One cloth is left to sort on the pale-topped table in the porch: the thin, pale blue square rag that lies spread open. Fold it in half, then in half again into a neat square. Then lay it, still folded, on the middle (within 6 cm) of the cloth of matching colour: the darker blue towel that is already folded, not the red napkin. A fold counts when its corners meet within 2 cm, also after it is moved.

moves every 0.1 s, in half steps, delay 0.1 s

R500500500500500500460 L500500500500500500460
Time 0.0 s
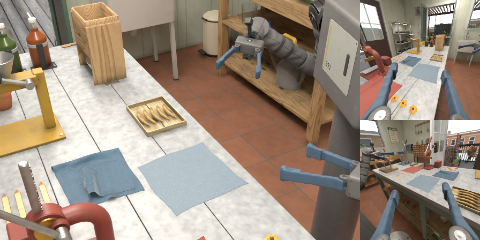C533 R544665572461519410408491538124e640697631 L560651434421513559561518577124e648707435

R489504488504496500460 L487506501498502497460
R470508466513488499460 L469516501494502490460
R450514443520480498460 L446528510488504482500
R434520427527474499460 L432536522485506477500
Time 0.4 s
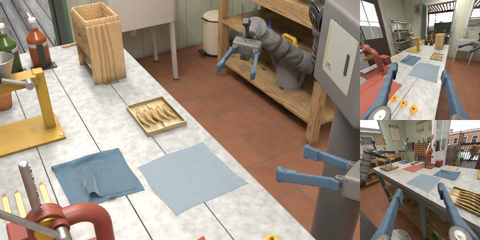C533 R541666567466524409406490532084e632696635 L556653434422518560563518576108e646705431

R426524417531470499460e323462555 L425540537483508473460e462476432
R422530413533468498460e309454540 L423544547480508472460e454474434
R419534412535468497465e307450519 L426548557480508472460
R419536412535470497500e310446496 L430550564480506472460
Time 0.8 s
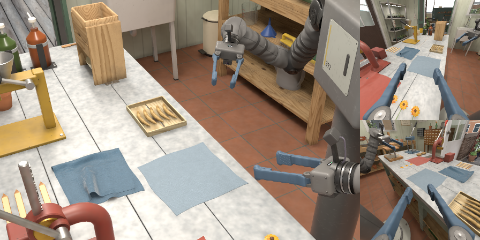C533 R528670553483539410402487513031e602690643 L544660441429536561569515571055e640701420

R418538411536470498500e316444474 L439552571482506471476
R418540411536470498500e325442453 L446554576482508471500
R418542411534468499500e334442437 L449558577480508472500
R420544410534468499500e343438420 L446562571480508472500
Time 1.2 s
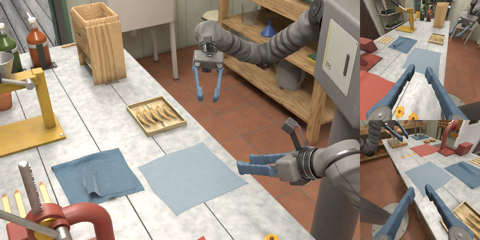C533 R515676539500556417401489493031e573681637 L534668453439553559574511566031e629696412

R420548410534468499500e354434410 L440568565482508471500
R420550410536468498500e365430397 L436576558482508471500
R421554411536468498500 L435582557482508471500
R423558410534468499500 L435586557481508474500e408466487
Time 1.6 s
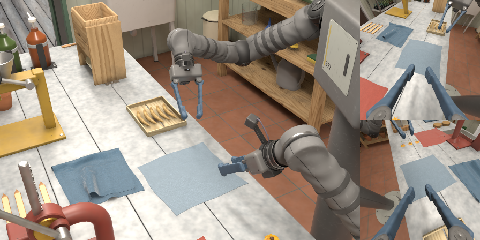C533 R502685525515570430404493473031e551671622 L524680463452567556579505562031e615691407

R429556418531472499500 L440584549482506476500e416466489
R439550431528476501500 L448576543486506478500e427468493
R457534451519484501500 L464556529489504485500e448476497
R475520471511490503500 L480532518
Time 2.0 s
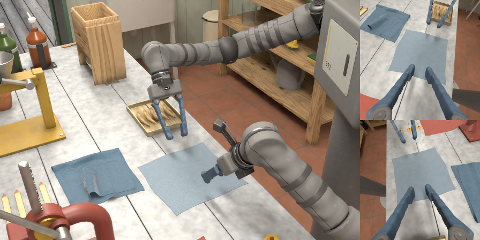C533 R492693513525579445409500459031e537659603 L516692471463578551581501558031e603686405

hold
L497504504
hold
hold
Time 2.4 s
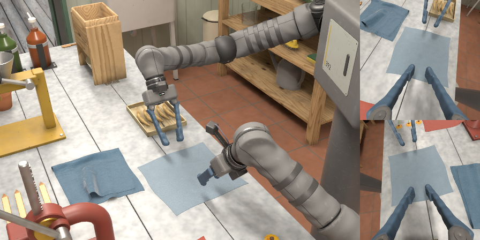C533 R490694512525581447410500457031e536658600 L515694472464579550581500558031e602685406

R500526500 L498526501
R500552500 L500552500e523512501
R501568502 L501568502e530510497
R501568502 L500568500e530510497
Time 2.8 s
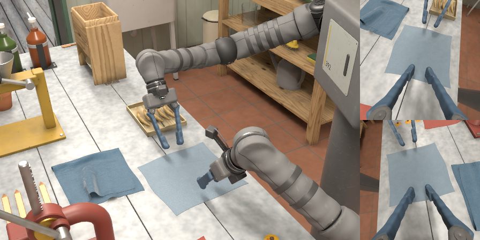C533 R490700512525581447410500457031e537660600 L514700472464579550581500558031e604687406

R501556502 L500556500
R500542500 L500542500
R500526500
L500512500
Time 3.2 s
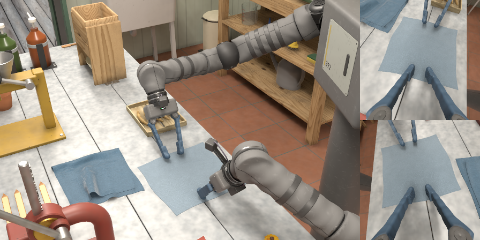C533 R491707512525581447410500457031e538664599 L514707472464578550581500558031e608688406

hold
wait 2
R500506500502500499490 L500508500499500498490
R500506500502500499490 L500508500499500498490
R500506500500500500490 L500508500499500498490
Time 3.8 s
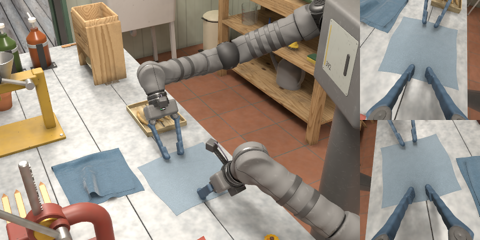C533 R491707512525581447410500457031e538663599 L514707472464578550581500558031e608688406

hold
hold
R500504500500500500490 L500508500500498500490
R500504500500500500490 L500508500500498500490
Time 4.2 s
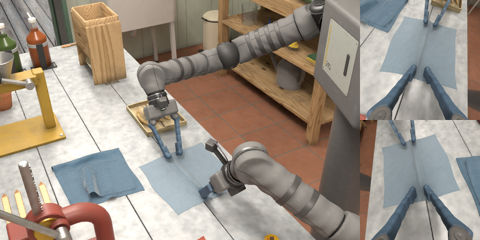C533 R491707512525581447410500457021e538664599 L514708472464579550581500558012e608688406

R500504500500500500490 L502506499499500498494
L502506499499500498494
R498504501500500500492
R498504501500500500495
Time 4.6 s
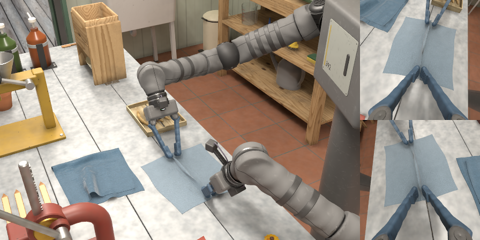C533 R491708512525581446410500457006e538664599 L514708472464579550581500558002e608688406

hold
R500502500502500499495
hold
hold
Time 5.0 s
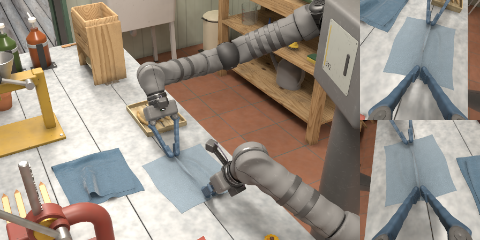C533 R491708512526581447410500457001e538664599 L514708472464579550581500559002e608688406

hold
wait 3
R497480499 L497482499
R494458497 L494458497
R486436492 L486436492
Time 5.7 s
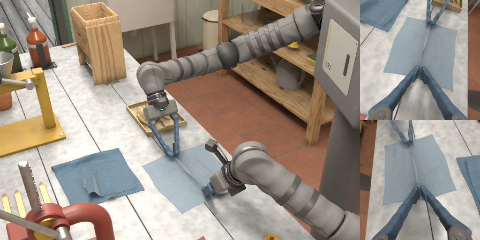C533 R490706512526581447410500457001e538662599 L514706472464579550581500559002e606687405

R480426488499500503500 L479424487e458470487
R469422481497500504500 L470422483499500503500
R461422476497500506500 L461422476497500506500
R448424469492500511500e479456462 L448422469492500511500
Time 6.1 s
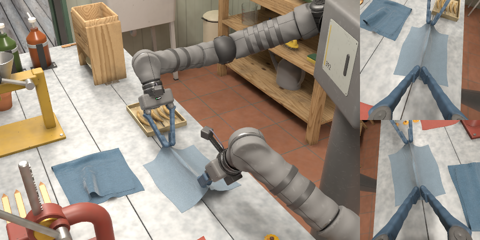C533 R486694509525581446410499457001e534655596 L510694469463579549581502559001e599682403

R438424463491500517500 L437424462491500517500
R426426457487500521500 L427426456488500520500
R418428452486500524500 L421430453486500524500
R424438453486500524500 L424438453486500524500e462468498
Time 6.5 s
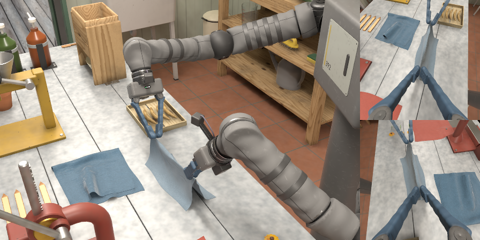C533 R475682503517579442411487457001e530647588 L499682463455578545580513558001e591675401

R435452461488502523500 L435450461489500522500
R458470473 L456468474493500516500
hold
R490494494497500504500
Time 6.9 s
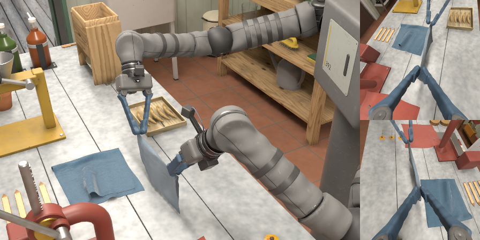C533 R467675498509577437412477458001e529642583 L490675458448575541579523557001e588672401

hold
hold
hold
hold
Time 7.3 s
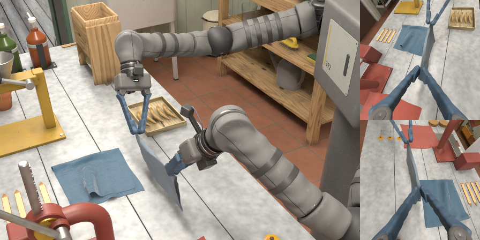C533 R466675498509577437412476458001e529642583 L490675457448575540579524557001e588672401

hold
hold
hold
hold
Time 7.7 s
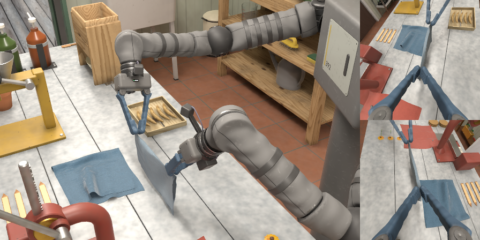C533 R466675498509577437412476458001e529642583 L490675457448575540579524557001e588672401

hold
hold
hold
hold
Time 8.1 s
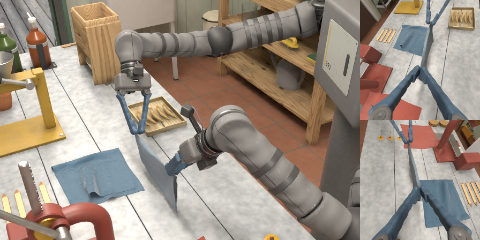C533 R466675498509577437412476458001e529642583 L490675457448575540579524557001e588672401

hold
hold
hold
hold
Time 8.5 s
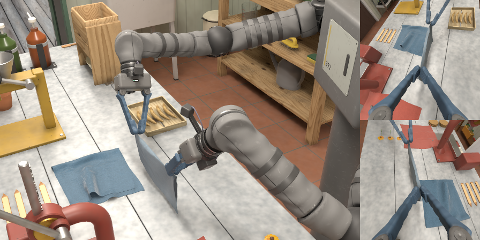C533 R466675498509577437412476458001e529642583 L490675457448575540579524557001e588672401

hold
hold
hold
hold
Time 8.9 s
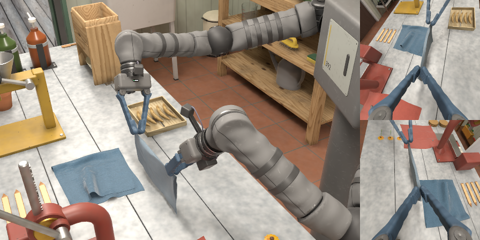C533 R466675498509577437412476458001e529642583 L490675457448575540579524557001e588672401

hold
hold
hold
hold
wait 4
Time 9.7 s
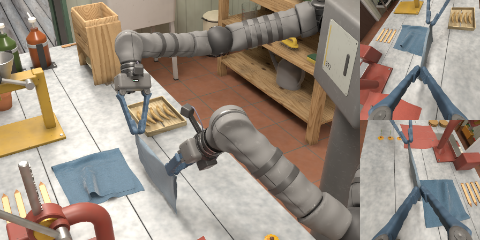C533 R466675498509577437412476458001e529642583 L490675457448575540579524557001e588672401

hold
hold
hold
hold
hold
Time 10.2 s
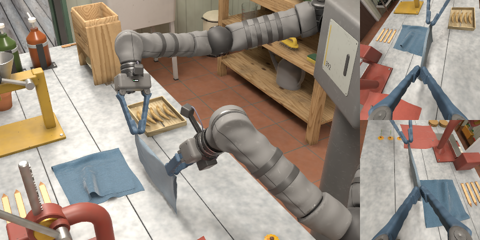C533 R466675498509577437412476458001e529642583 L490675457448575540579524557001e588672401

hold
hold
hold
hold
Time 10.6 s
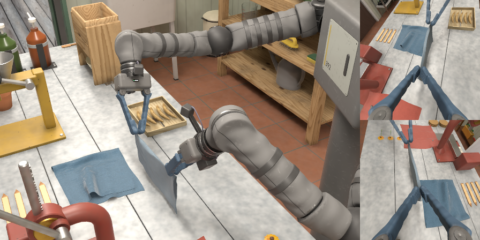C533 R466675498509577437412476458001e529642583 L490675457448575540579524557001e588672401

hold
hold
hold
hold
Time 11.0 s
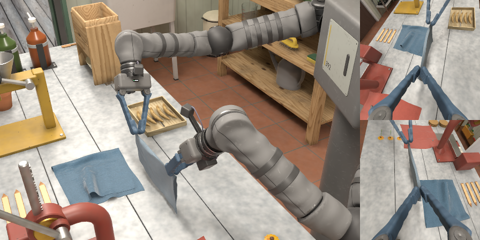C533 R466675498509577437412476458001e529642583 L490675457448575540579524557001e588672401

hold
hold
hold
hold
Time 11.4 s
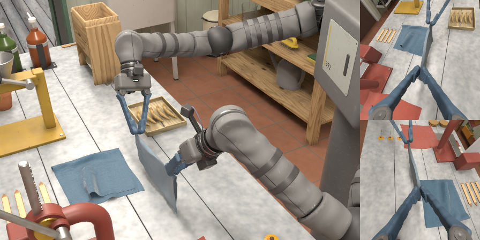C533 R466675498509577437412476458001e529642583 L490675457448575540579524557001e588672401

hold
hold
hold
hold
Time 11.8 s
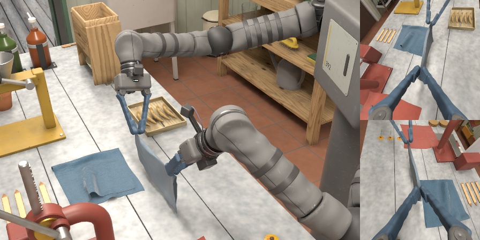C533 R466675498509577437412476458001e529642583 L490675457448575540579524557001e588672401

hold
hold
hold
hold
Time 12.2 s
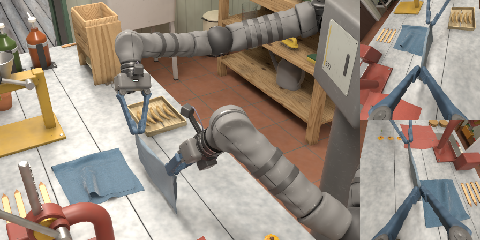C533 R466675498509577437412476458001e529642583 L490675457448575540579524557001e588672401

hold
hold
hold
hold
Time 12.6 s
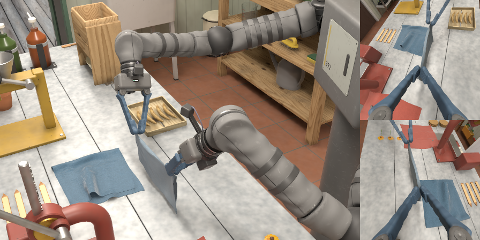C533 R466675498509577437412476458001e529642583 L490675457448575540579524557001e588672401

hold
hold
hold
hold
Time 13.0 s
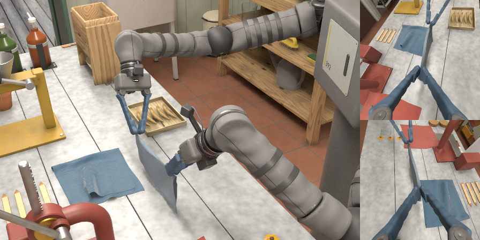C533 R466675498509577437412476458001e529642583 L490675457448575540579524557001e588672401

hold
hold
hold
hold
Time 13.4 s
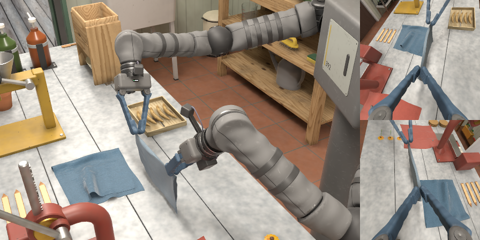C533 R466675498509577437412476458001e529642583 L490675457448575540579524557001e588672401

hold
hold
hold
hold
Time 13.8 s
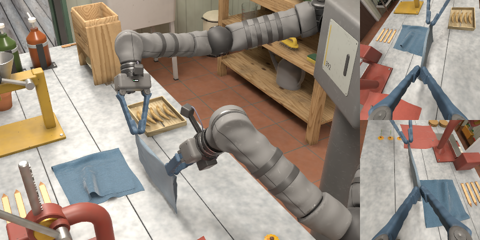C533 R466675498509577437412476458001e529642583 L490675457448575540579524557001e588672401

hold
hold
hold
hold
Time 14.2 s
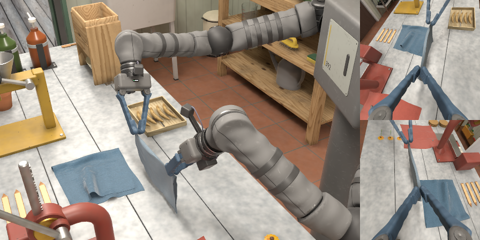C533 R466675498509577437412476458001e529642583 L490675457448575540579524557001e588672401

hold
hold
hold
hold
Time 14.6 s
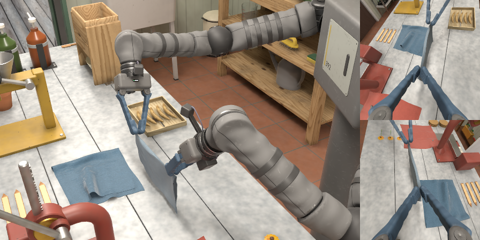C533 R466675498509577437412476458001e529642583 L490675457448575540579524557001e588672401

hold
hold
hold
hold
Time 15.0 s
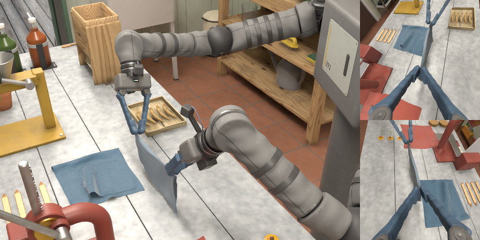C533 R466675498509577437412476458001e529642583 L490675457448575540579524557001e588672401

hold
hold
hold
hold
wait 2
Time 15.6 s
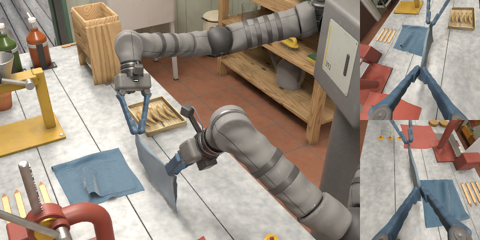C533 R466675498509577437412476458001e529642583 L490675457448575540579524557001e588672401

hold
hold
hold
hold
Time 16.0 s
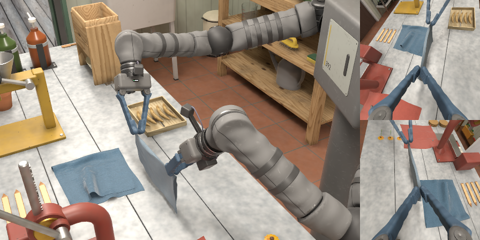C533 R466675498509577437412476458001e529642583 L490675457448575540579524557001e588672401

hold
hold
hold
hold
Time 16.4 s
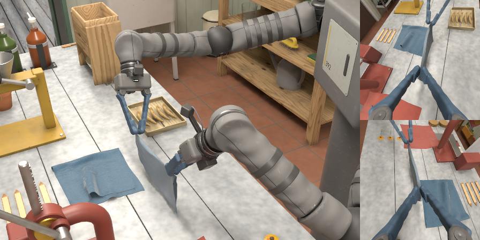C533 R466675498509577437412476458001e529642583 L490675457448575540579524557001e588672401

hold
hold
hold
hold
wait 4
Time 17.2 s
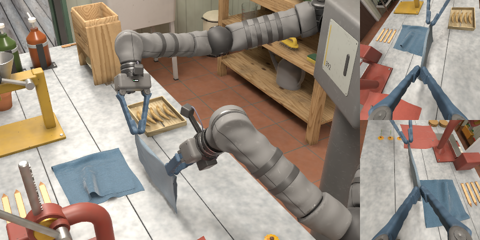C533 R466675498509577437412476458001e529642583 L490675457448575540579524557001e588672401

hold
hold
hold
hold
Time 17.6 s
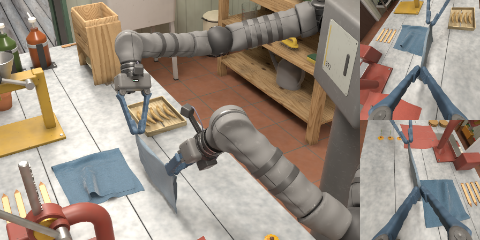C533 R466675498509577437412476458001e529642583 L490675457448575540579524557001e588672401

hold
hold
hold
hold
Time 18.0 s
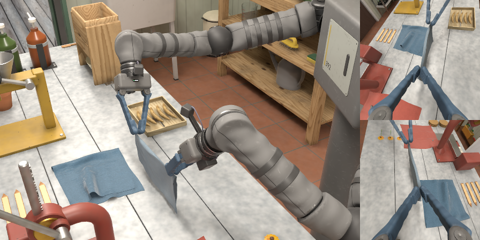C533 R466675498509577437412476458001e529642583 L490675457448575540579524557001e588672401

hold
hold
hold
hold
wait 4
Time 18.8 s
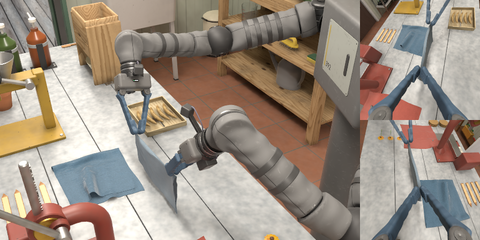C533 R466675498509577437412476458001e529642583 L490675457448575540579524557001e588672401

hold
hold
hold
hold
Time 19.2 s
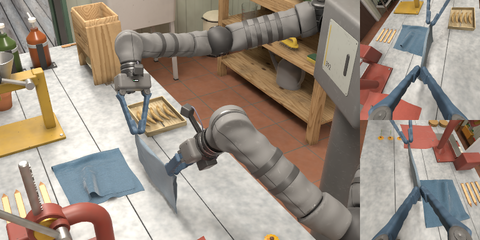C533 R466675498509577437412476458001e529642583 L490675457448575540579524557001e588672401

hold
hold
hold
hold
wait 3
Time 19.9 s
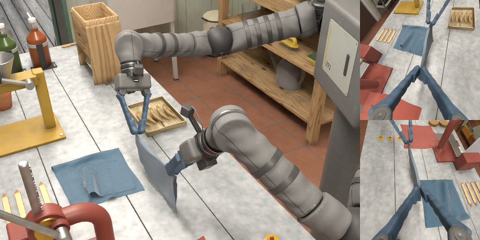C533 R466675498509577437412476458001e529642583 L490675457448575540579524557001e588672401

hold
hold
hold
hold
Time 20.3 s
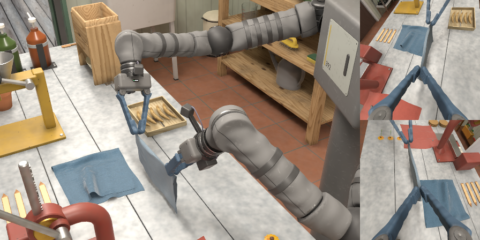C533 R466675498509577437412476458001e529642583 L490675457448575540579524557001e588672401

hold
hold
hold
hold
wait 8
